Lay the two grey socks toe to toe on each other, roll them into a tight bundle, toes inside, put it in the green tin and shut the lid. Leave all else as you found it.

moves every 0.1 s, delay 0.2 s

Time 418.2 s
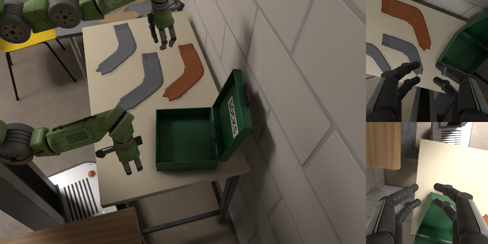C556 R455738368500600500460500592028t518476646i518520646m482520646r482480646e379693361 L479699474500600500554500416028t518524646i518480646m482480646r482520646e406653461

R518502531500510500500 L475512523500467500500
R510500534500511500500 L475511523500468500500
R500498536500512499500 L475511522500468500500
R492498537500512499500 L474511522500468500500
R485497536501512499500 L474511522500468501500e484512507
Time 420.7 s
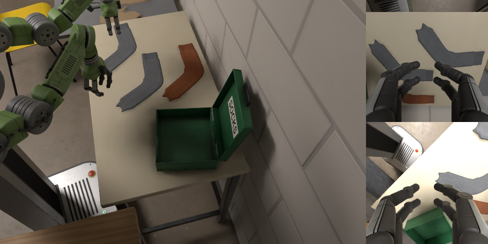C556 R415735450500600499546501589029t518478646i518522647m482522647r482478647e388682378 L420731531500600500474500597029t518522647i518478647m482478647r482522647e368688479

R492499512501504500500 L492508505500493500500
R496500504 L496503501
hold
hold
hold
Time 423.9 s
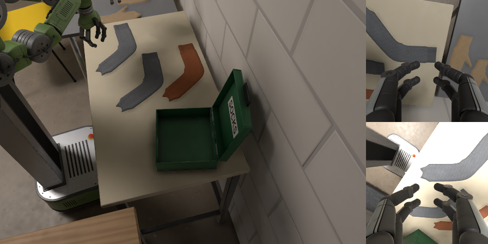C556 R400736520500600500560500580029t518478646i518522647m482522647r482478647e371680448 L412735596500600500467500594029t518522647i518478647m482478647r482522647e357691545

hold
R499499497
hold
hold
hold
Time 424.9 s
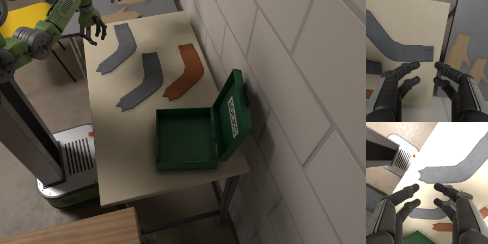C556 R400737523500600500560500580029t518478646i518522647m482522647r482478647e370681451 L412736599500600500467500594029t518522647i518478647m482478647r482522647e357692548

R500527500e500525501 L499527500e500525500
R499526500e500525501 L499526500e500525500
R499524499e500525500 L499524499e500524500
R499523498e500524500 L499523498e501524500
R499523498e500524501 L499523498e501524500
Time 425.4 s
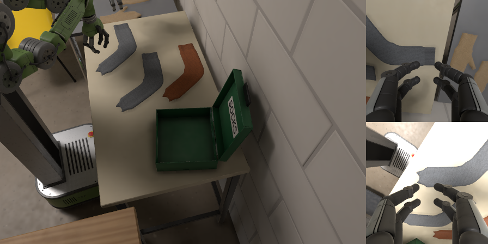C556 R400749522500600500560500580029t518478646i518522647m482522647r482478647e370693451 L412749599500600500467500594029t518522647i518478647m482478647r482522647e357704548

R500522499e501524501 L500522498e501524501
R500522499e501524501 L500522499e501523501
R500522499e500523501 L500521499e501523501
R499521499e500522500 L499520499e501522501
R499516499e500520501 L499515499e501520501
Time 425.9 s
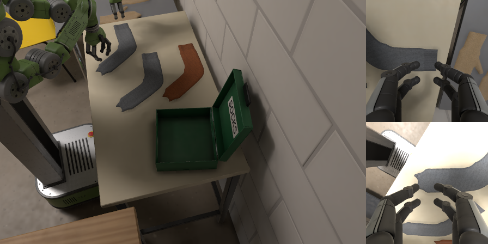C556 R400761522500600500560500580029t518478646i518522647m482522647r482478647e370705451 L412761598500600500467500594029t518522647i518478647m482478647r482522647e357716548

R499509499e500513501 L499508499e501512501
L500502499
hold
hold
hold
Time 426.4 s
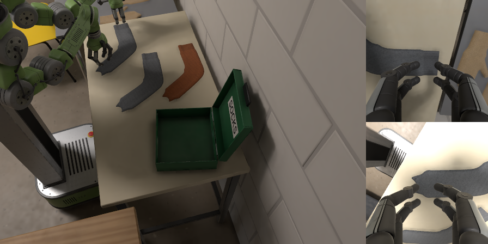C556 R400768522500600500560500580029t518478646i518522647m482522647r482478647e370713451 L412768599500600500467500594029t518522647i518478647m482478647r482522647e357724548

hold
R500501499 L499501499
R499503499 L499503499
R499505499 L499505499
R499505499 L500505499
R499506499 L500505499
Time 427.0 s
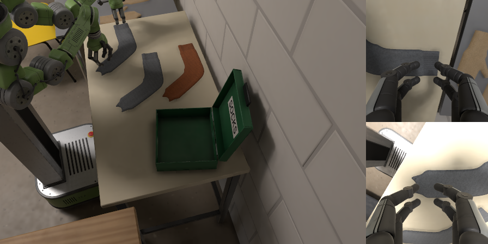C556 R400769522500600500560500580029t518478646i518522647m482522647r482478647e370713451 L412769599500600500467500594029t518522647i518478647m482478647r482522647e357724548

R499506498 L500505499
R499506499 L499506499
R499505499 L499505499
R499505499 L499505499
R499506499 L499505499500501500500
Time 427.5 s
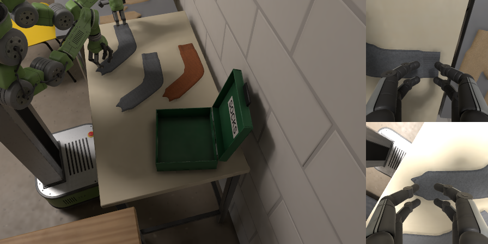C556 R400772522500600500560500580029t518478646i518522647m482522647r482478647e370715451 L412772599500600500467500594029t518522647i518478647m482478647r482522647e357726548

R500506499 L500506499
R499506499 L500505499
R499505499 L500505499
R499505499 L499505499
R500505499 L499505499
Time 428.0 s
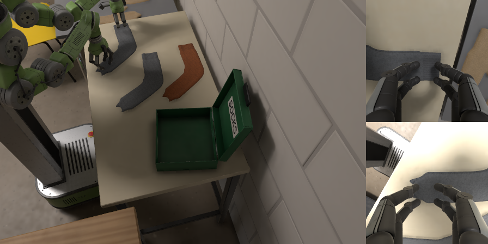C556 R400775522500600500560500580029t518478646i518522647m482522647r482478647e370716451 L412775599500600500468500595029t518522647i518478647m482478647r482522647e357727548

R500505499 L499504499
R500504499 L500504499
R499504499 L500504499
R499505498 L500504499
R499505498 L499504499
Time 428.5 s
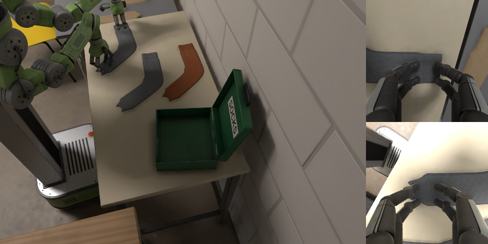C556 R400778522500600500560500580029t518478646i518522647m482522647r482478647e370717451 L412778599500600500468500595029t518522647i518478647m482478647r482522647e356728547

R499504499 L499504499
R500504499 L499504499
R500504499 L499504499
R500505499 L499504499
R499506499500501500500 L499506499
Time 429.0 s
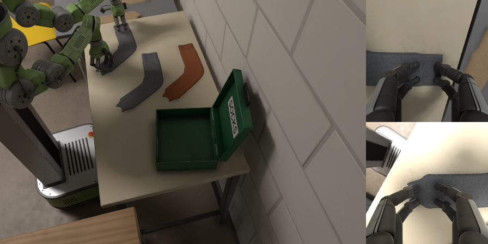C556 R399780522500600500560500580029t518478646i518522647m482522647r482478647e370718451 L412780599500600500468500595029t518522647i518478647m482478647r482522647e356728547

R500499498 L500499499
Ri500502500
Rm500501500
R499500499i500501500
hold
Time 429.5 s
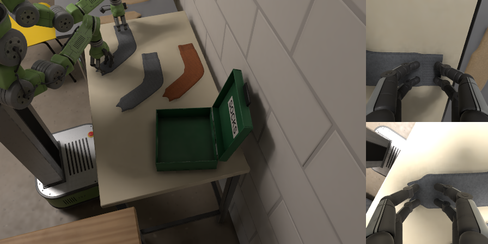C556 R400780522500600500561500579028t518478646i518522647m482522647r482478647e370718451 L412780599500600500468500595029t518522647i518478646m482478646r482522646e356728547

hold
hold
R500500500t500505500i500496500m500495500r500505500 L499500497t500495500i500505500m500505500r500496500
R501500501 L500500496
R501500502i500496500r500505500 L500500495t500495500r500495500
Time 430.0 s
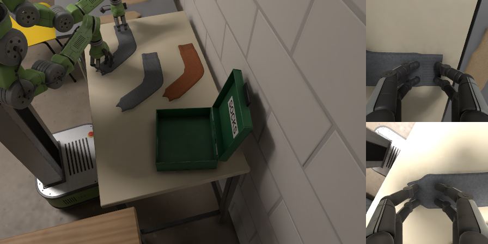C556 R400780522500600500561500579029t518478646i518523646m482523647r482478647e370718451 L412780599500600500468500595029t518522647i518478646m482478646r482522646e356728547

R502500502t500505500i500496500m500495500r500505500 L501500495t500495500i500505500m500505500r500495500
R502500502i500496500m500495500r500505500 L501500495t500495500i500505500m500504500r500495500
R502500501t500504500i500496500m500495500r500505500 L501500496t500495500m500504500r500495500
R501500501t500505500i500496500m500495500r500505500 L501500496t500495500i500504500m500504500r500495500
R501500502i500496500m500495500r500505500 L501500496t500495500i500504500m500504500r500496500
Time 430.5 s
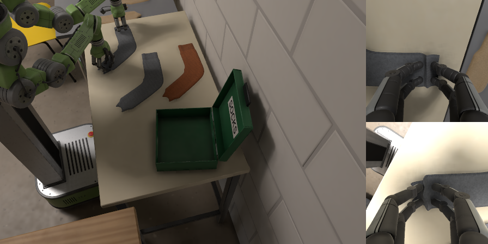C556 R401780524500600500561500579015t518485646i518516646m482515646r482485647e371718452 L413781597500600500468500595013t518514647i518485646m482485646r482515646e356729546

R502500502t500505500i500496500m500495500r500505500 L500500496t500495500i500504500m500504500r500495500
R502500501t500505500i500496501m500495500r500506500 L500500496t500495500i500504500m500504500r500495500
R501500500t500505500i500496501m500495500r500506500 Lt500495500i500505500m500504500
R500499500t500505500i500496500m500495500r500506499 L500499498t500495500i500505500m500504500r500495500
R499491499t500505500i500494500m500494500r500507499 L500491499t500494500i500506500m500505500r500495500
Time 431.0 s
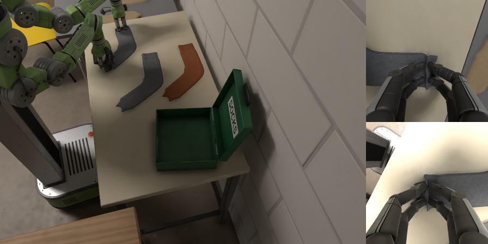C556 R401780525500600500561500579003t518492647i518511647m482509647r482492647e372717454 L413780596500600500468500595002t518508647i518489647m482490646r482509647e356729546

R499482498t500506500i500494499m500493499r500508499 L500481499t500499499i500507499m500506500r500494500
R499471498t500506499i500493499m500492499 L500470499i500503498m500507499r500493499
R498465498t500505498i500494497m500493497r500507497 L499465499i500503498m500508498r500492498
R498460497t500509495i500486494m500486493r500514493 L499459500t500495498i500505498m500506497r500494497
R498459496t500514493i500480491m500480490r500520490 L499458500t500491497i500511496m500511495r500488494
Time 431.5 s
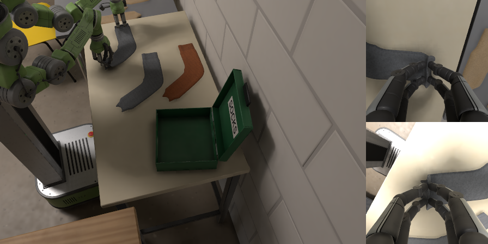C556 R401772525500600500561500579000t518494649i518510649m482509649r482493649e371715453 L413772596500600500468500595001t518508648i518491648m482491649r482508649e356727546

R498461497t500515493i500479490m500478489r500522489 L499461500500500500500t500487495i500517493m500517492r500483491
R498466497e502491504 L499466500t500486493i500519491m500520490r500480490
R499475498 L499475499
R499485499 L500484499
R499493499 L500493499
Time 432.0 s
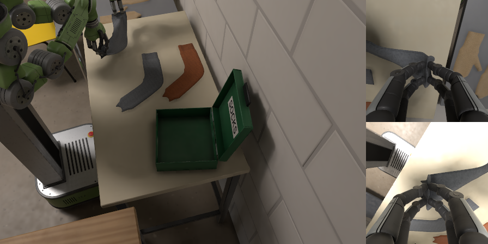C556 R401753524500600500561499579000t518495648i518510648m482508648r482493649e371707453 L413753596500600500468500595000t518507648i518491648m482491648r482508648e358718548

hold
hold
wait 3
R499499497
hold
hold
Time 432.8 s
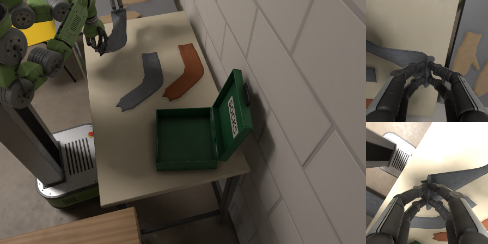C556 R400751524500600500561500579000t518495648i518510648m482508648r482493649e372706454 L413751596500600500468500595000t518507648i518491647m482491648r482508648e359714548

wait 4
R501499496 L502499496
R512500484500501500500e502507492 L515499483500501500500e506497494
R525500470500502500500e503510484 L529499468500502500500e512493489
R532501460500502500500e503509480 L538499459500503500500e516490487
R533500459500502500500e501505488 L540499458e517489487
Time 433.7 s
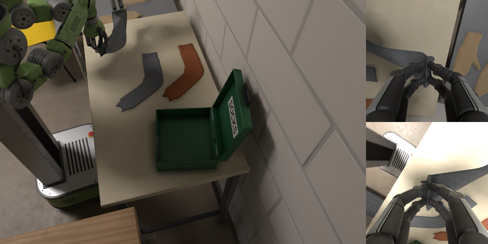C556 R402750521500600500561500579000t518495648i518510648m482508648r482493649e372706453 L415751594500600500468500595000t518507648i518491647m482491648r482508648e360714547

R532501460500503500500e502505483 L539499459500502499500e520493488
R532500461500503500500 L538499460500503499500e521496489
R532500461499502500500 L538499460500503499500e522496489
R532500461499502499500e504500495 L539499460500502499500e525496489
R532500461499503499500 L539500460500502499500
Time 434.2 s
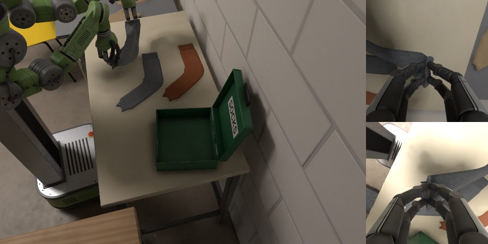C556 R419751501500600501565500576000t518495648i518510648m482508648r482493649e373710443 L435751573499600500473500596000t518507648i518491647m482491648r482508648e369710541

R532500461500503499500 L539500459500503499500
R532499461500503500500 L539499459500503499500
R532500461 L538499460500503499500
R532500461499502499500 L538499460
R531500462499503499500 L537499461500502499500
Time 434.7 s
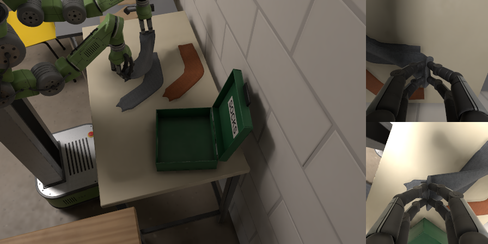C556 R435751482500600501568500573000t518495648i518510648m482508648r482493649e375711438 L455751553500600500477499597000t518507648i518491647m482491648r482508648e383707535

R529500466 L534499464500502499500
R524500470499502500500 L529499470500502499500
R517499478 L521499478
R510499487500501499500 L512499487499501498500
R503499495 L504499495
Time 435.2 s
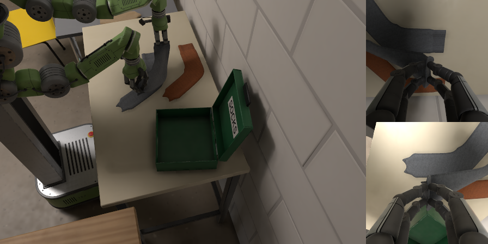C556 R451752463499600500571500571000t518495648i518510648m482508648r482493649e382711436 L474752533499600501481499598000t519507648i518491647m482491648r482508648e397699527

L500499500500501499500
hold
R499499500
hold
hold
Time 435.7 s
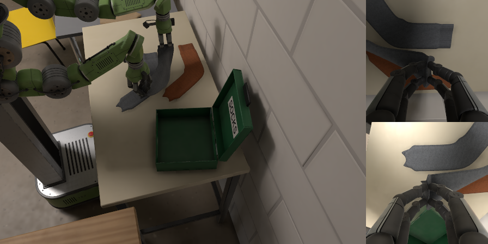C556 R453751460500600501571500570000t518495648i518510648m482508648r482493649e383711436 L477752530500600500482500598000t519507648i518491647m482491648r482508648e400696525

R499499501 L498499501
L498499502
hold
hold
hold
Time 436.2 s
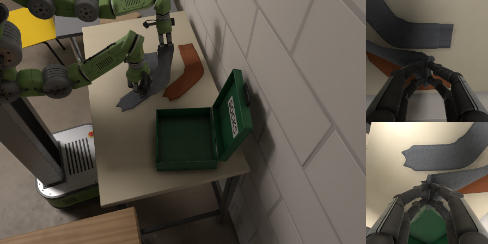C556 R454751460500600500571500570000t518495648i518510648m482508648r482493649e383711436 L477752530500600500482500598000t519507648i518491647m482491648r482508648e400696525

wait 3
R495509501 L495509501
R492519502 L491518502
R487525504 L485524504
R483524505 L483523505
R480523506 L479524506
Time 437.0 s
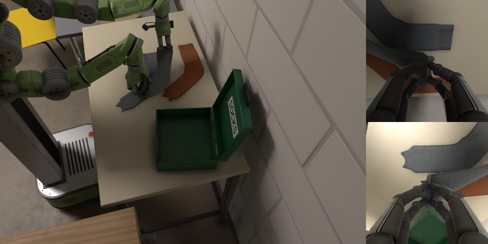C556 R452756460500600500571500570000t518495648i518510648m482508648r482493649e382713435 L475756531500600500482500598000t519507648i518491647m482491648r482508648e399699526

R478523506 L478523506
R478522507 L477522507
R478522507 L478522507
R480519507 L480520506
R481518505 L481518505
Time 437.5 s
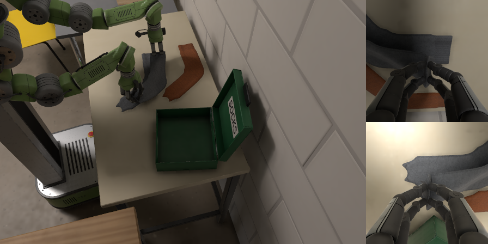C556 R442768464500600500571500570000t518495648i518510648m482508648r482493649e373720433 L465769534501600500482500598000t519507648i518491647m482491648r482508648e389711527

R484516505 L484515505
R487514504 L487513504
R490511503 L490511503
R493508501 L493509502
R496506501 L496506501
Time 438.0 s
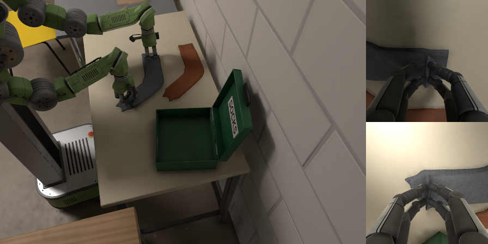C556 R434777466500600500571500570000t518495648i518510648m482508648r482493649e366723431 L458777537501600500482500598000t519507648i518491647m482491648r482508648e381719527

R498504501 L498503501
R499502500 L498502500
Rt500514493m500479490 L498502500t500487494m500519491r500481491
R498501499t500506496i500488494m500488494r500512493 L498502501t500494496i500510495m500510494r500490494
R497501498t500490498i500504497m500505497r500494497 L498501503t500509499i500494498m500494498r500507498
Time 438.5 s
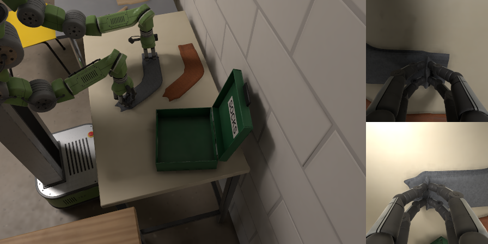C556 R433779467500600500571500570000t518495648i518510648m482508648r482493649e365724430 L456779537501600500482500598000t519507648i518491647m482491648r482508648e379721527

R496501497t500480499i500516499m500517498r500482498 L498501504t500518499i500483499m500483499r500518498
R496500497t500478499i500519499m500520499r500479499 L498500504t500520500i500480500m500481500r500520499
R496500497t500485500i500516501m500518500 L499500504i500481501m500481500
R496499497i500509500m500510500r500492500 L499499504i500486500m500486499r500508500
R497499497t500499500m500503500 L498499503t500501500i500490500m500490500
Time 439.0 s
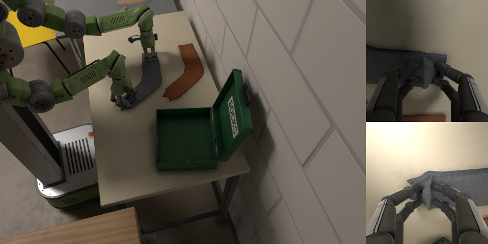C556 R432780466500600500571500570032t518475647i518523646m482522646r482477647e364725430 L456780539500600500482500598032t519525647i518477646m482477646r482523646e379721528

R497499497 L498500503i500494500m500494500r500500501
R497500497t500501500i500500501 L498500504t500496499i500504500m500504500r500496500
R496500497i500499500 L499499504t500492498i500513498m500513498r500490498
R496500497m500499500 L498499504t500489497i500520496m500519496r500485495
R496497497t500497500i500502500m500502500r500497500 L498497504m500515497
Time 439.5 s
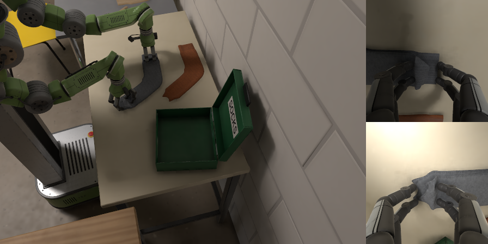C556 R430780464500600501571500570040t518473646i518529647m482528646r482473646e362724429 L456780541500600500482500598042t519526646i518468646m482468646r482526647e379721529

R498486498i500503500 L499486502t500499499i500506499m500505499r500497499
R499473499t500497500m500503500r500497500 L499472501t500506501i500495502m500496502r500507502
R499462500t500495500i500505500m500505500r500495500 L499462500t500515503i500483504m500485504r500518505
R499457500 L499457500t500515502i500482503m500483503r500519503
R499457500r500496500 L500457499
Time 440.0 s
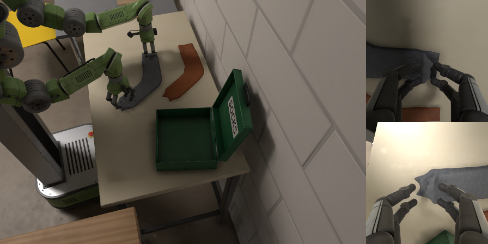C556 R430773463500600501571499570045t518470646i518530647m482530646r482470647e361722428 L455773542501600500482500598024t519521645i518481644m482481644r482518644e379720529

R499462500i500502500e507484504 L499462499t500505500i500494500r500507500
R499473500e506490503 L499472500i500498500e503488500
R500482500e505494503 L499482500m500499500e505492501
R499492500e503499502 L499492500e503496501
Re502498501 Le502497500
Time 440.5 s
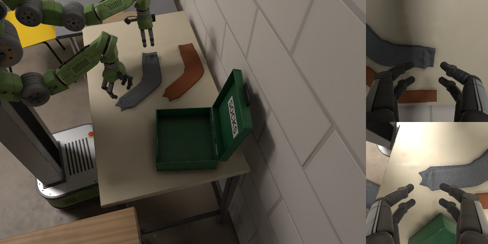C556 R429755463500600501571499570052t518466646i518534647m482534646r482466646e363714429 L455755542501600501482500598053t519534646i518466646m482466647r482534646e381712530

hold
hold
hold
hold
R517494498500488500500 L483501494500506500500t500503500i500496500m500497500r500503500
R535488496500476500500 L467502487500513500500
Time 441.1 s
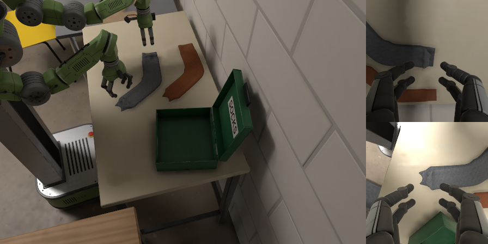C556 R429753463500600500571500570052t518466646i518534647m482534646r482466646e364713430 L455753542500600500482500598053t519534646i518466646m482466647r482534646e381711530

R544484495500470500500 L458503484501517500500m500497500r500503500
R542484493500470499500 L459502484501517500500
R542483490500470499500 L458503483501517500500
R540483486500469499500 L458503483501518500500
R538484482500469499500 L458503484501518501500
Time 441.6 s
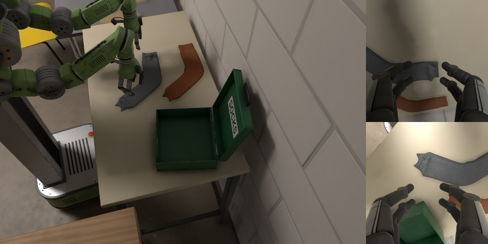C556 R447747461499600500536500593052t518466646i518534647m482534646r482466646e378711435 L439755536502600501505498600059t519537646i518462646m482463647r482537646e367716526

R536484478500470499500 L459503484501517501500
R535484474500470499500 L459503483501517501500
R533484470500470499500 L458504484500517501500
R531484466500470499500 L458503484500518501500
R529484463499469499500 L458503484501518500500
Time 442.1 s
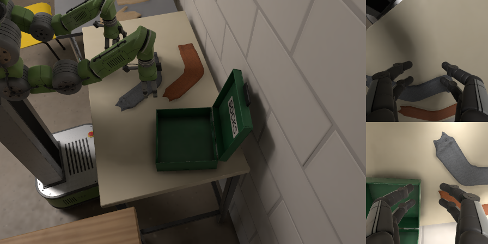C556 R466740450499600501483499599052t518466646i518534647m482534646r482466646e395705436 L419756528503600503535496594059t519537646i518462646m482463647r482537646e346720522

R527483459499469499500 L459503483501517500500
R526484455500470499500 L459504484501517501500
R524484451500470499500 L460505485501516501500
R522485449500470499500 L463507486500514501500
R519485451499472499500 L470509488500511501500
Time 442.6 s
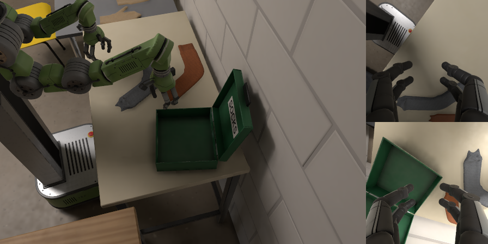C556 R481732430499600501436499577052t518466646i518534647m482534646r482466646e408697430 L398758520504600504561495579059t519537646i518462646m482463647r482537646e325721521

R516487456499476499500 L477510491500508500500
R511491468499483499500 L485508495500505500500
R506494480500490499500 L491506498
R502497491500495499500
L498501500
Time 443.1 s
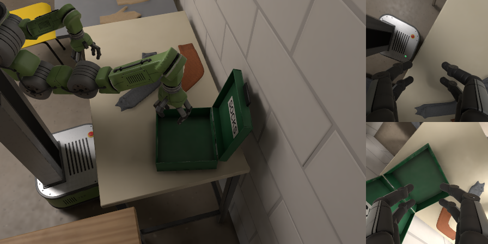C556 R489726409499600500411499545052t518466646i518534647m482534646r482466646e418691420 L386762515505600503573494568059t519537646i518462646m482463647r482537646e311722523

R498499501
hold
hold
hold
hold
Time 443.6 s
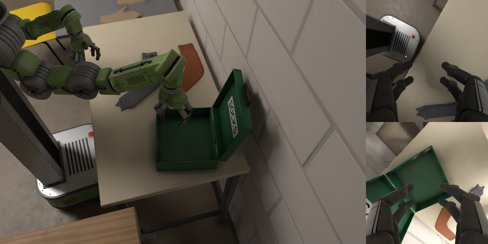C556 R490726407500600500409500542052t518466646i518534647m482534646r482466646e419691419 L386763515504600503573495569059t519537646i518462646m482463647r482537646e310722524

hold
R498498501
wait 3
B501498500
B503490500
B507479501
B511467501
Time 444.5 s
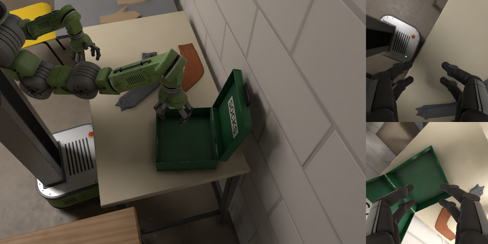C556 R490725407500600500409500542052t518466646i518534647m482534646r482466646e419691419 L386763515504600503573495569059t519537646i518462646m482463647r482537646e310722524

B514458502
B516450502
B519444502
B520440502
B520440502
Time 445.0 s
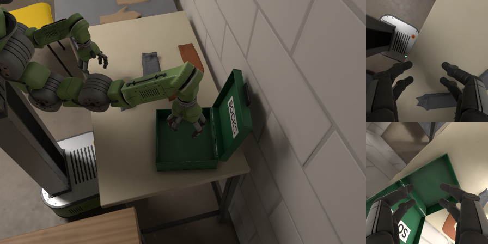C556 R503726392500600500409500542052t518466646i518534647m482534646r482466646e430691405 L399763499504600503572495569059t519537646i518462646m482463647r482537646e321722509

B519441502
B519444502
B517449502
B515456501
B511465501
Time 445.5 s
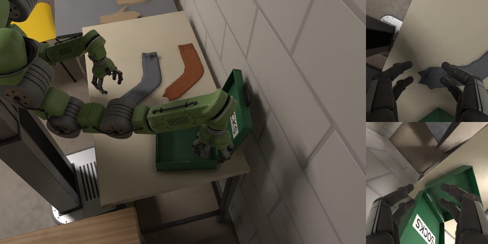C556 R523726368500600500409500541052t518466646i518534647m482534646r482466646e450691381 L418762474504600503572495569059t519537646i518462646m482463647r482537646e340722484

B508476501
B504488501
hold
hold
hold
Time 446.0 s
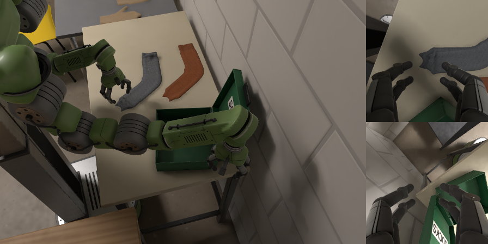C556 R533726357499600501409499541052t518466646i518534647m482534646r482466646e461690368 L427762463504600504572495570059t519537646i518462646m482463647r482537646e350722471

hold
hold
hold
hold
hold
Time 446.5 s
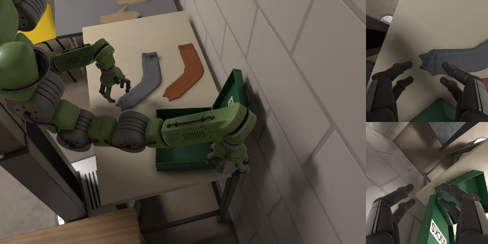C556 R532726358500600500409500541052t518466646i518534647m482534646r482466646e461691368 L426763464504600503572495570059t519537646i518462646m482463647r482537646e350722471

hold
L499511500500499499500
L501523499501499499500
L502528499501499499500
L501526499501499499500
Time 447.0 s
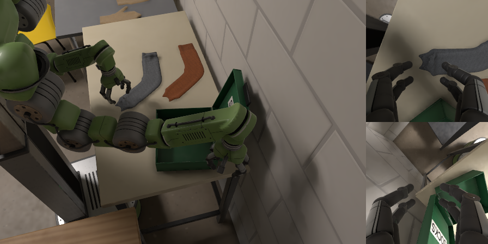C556 R532726358500600500409500541052t518466646i518534647m482534646r482466646e461691368 L427765464505600504571494570059t519537646i518462646m482463647r482537646e350723471

L500522500501499499500
L500519500
L499516500
L499513500t500498500i500503500m500503500r500497500
L500508501t500495500i500505500m500505500r500495500
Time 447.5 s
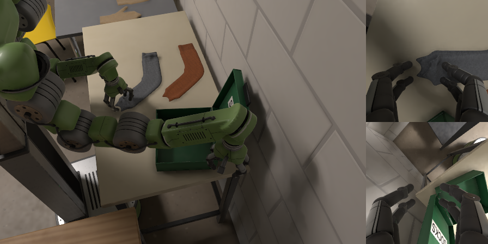C556 R532726358500600500409500541052t518466646i518534647m482534646r482466646e461691368 L428777463505600505570492571059t519537646i518462646m482463647r482537646e349729472

L501504502501500499500
L501502502t500495500i500505500m500505500r500495500
L500502503501500499500t500496500i500505500m500505500r500495500
L500502503t500496500r500495500
L501502504501500499500t500496500i500505500m500505500r500495500
